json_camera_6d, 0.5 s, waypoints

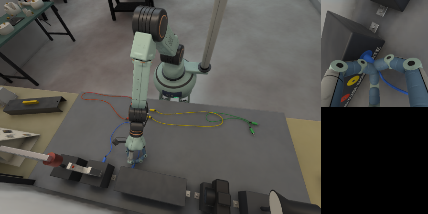R -128 270 690, -11 96 25, 24 -21 95, 0, tips 0 -3 130, 10 1 133, -9 5 134. Base. Camera 753, -9 -54 -84
{"arm": {"position": [-0.128, 0.270, 0.690], "rotation": [-0.964, -0.164, 0.210, 0.243, -0.215, 0.946], "gripper": 0.000, "thumb": [0.000, -0.003, 0.130], "index": [0.010, 0.001, 0.133], "middle": [-0.009, 0.005, 0.134]}, "base": [0.000, 0.000, 0.000]}

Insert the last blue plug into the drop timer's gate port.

{"arm": {"position": [-0.132, 0.287, 0.680], "rotation": [-0.964, -0.163, 0.210, 0.242, -0.210, 0.947], "gripper": 0.012, "thumb": [0.000, 0.009, 0.120], "index": [-0.015, -0.009, 0.112], "middle": [0.014, -0.008, 0.111]}, "base": [0.000, 0.000, 0.000]}
